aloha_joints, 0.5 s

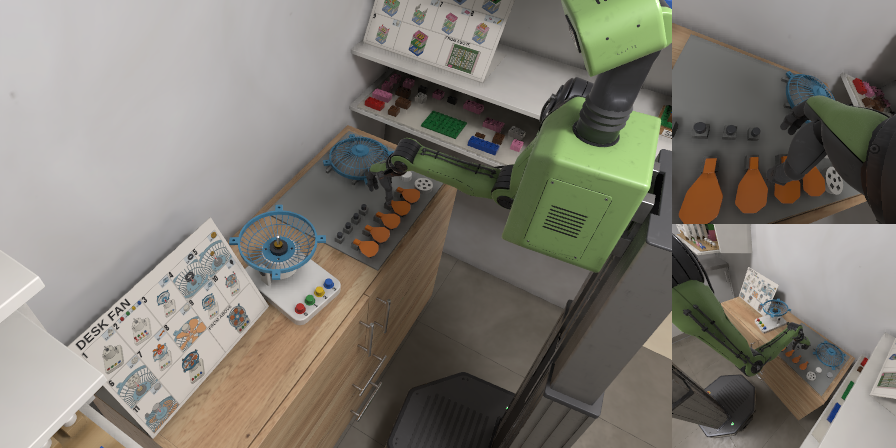R joints 8 17 83 -67 36, 502 -323 887, -11 7 -99, 81 -57 -13, 67, tips 16 6 124, 23 88 125, 6 88 125, -10 40 66. Torso joints 890. Base. Camera 112 777 2041, 29 -60 -74, -89 -45 1
[0.144, 0.301, 1.442, -1.163, 0.632, 0.69, 0.016, 0.006, 0.124, 0.023, 0.088, 0.125, 0.006, 0.088, 0.125, -0.010, 0.040, 0.066, 0.890, 0.000, 0.000, 0.000]

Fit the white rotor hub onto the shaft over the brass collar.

[-0.017, 0.530, 1.423, -1.091, 1.067, 0.69, 0.015, 0.006, 0.124, 0.023, 0.088, 0.125, 0.006, 0.088, 0.125, -0.010, 0.040, 0.066, 0.890, 0.000, 0.000, 0.000]
